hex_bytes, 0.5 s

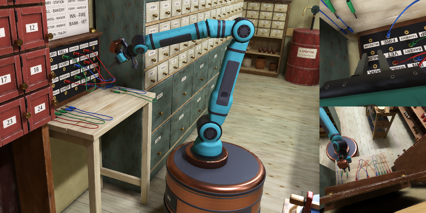R -253 502 1894, -70 64 31, -40 0 -92, 27. Camera 678, 1 36 93, 100 -4 0

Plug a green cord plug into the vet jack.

C916B59E77E67F87EEC1F
